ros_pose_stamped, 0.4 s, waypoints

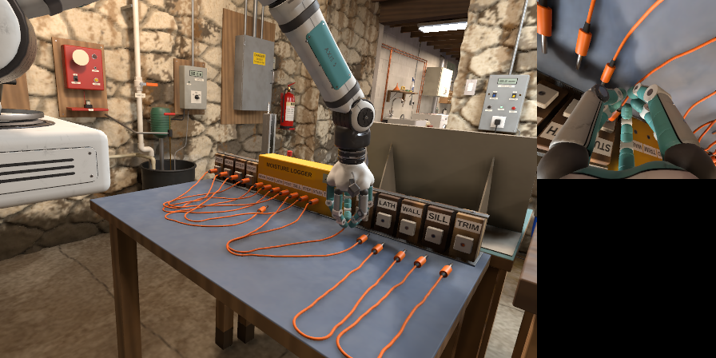R 681 -180 802, 16 0 -99, 36 93 6, 14, tips 0 -14 147, 15 -5 147, 9 12 147, -9 13 147, -16 -5 147. Base. Camera 4 -519 1074, 72 65 -24, 68 -74 6
pose: {position: {x: 0.6813, y: -0.1805, z: 0.8020}, orientation: {x: 0.183, y: 0.980, z: 0.016, w: 0.076}}
gripper: {position: 0.0140}
thumb: {thumb_x: 0.0000, thumb_y: -0.0140, thumb_z: 0.1466}
index: {index_x: 0.0151, index_y: -0.0046, index_z: 0.1472}
middle: {middle_x: 0.0088, middle_y: 0.0118, middle_z: 0.1467}
ring: {ring_x: -0.0091, ring_y: 0.0134, ring_z: 0.1475}
little: {little_x: -0.0157, little_y: -0.0054, little_z: 0.1474}
base: {forward: 0.0000, left: 0.0000, turn_left: 0.000}

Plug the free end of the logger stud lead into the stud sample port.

pose: {position: {x: 0.6889, y: -0.1804, z: 0.8051}, orientation: {x: 0.183, y: 0.980, z: 0.016, w: 0.076}}
gripper: {position: 0.0000}
thumb: {thumb_x: 0.0000, thumb_y: -0.0028, thumb_z: 0.1409}
index: {index_x: -0.0021, index_y: 0.0008, index_z: 0.1380}
middle: {middle_x: -0.0016, middle_y: -0.0014, middle_z: 0.1380}
ring: {ring_x: 0.0014, ring_y: -0.0012, ring_z: 0.1381}
little: {little_x: 0.0013, little_y: 0.0005, little_z: 0.1381}
base: {forward: -0.0001, left: 0.0000, turn_left: 0.000}
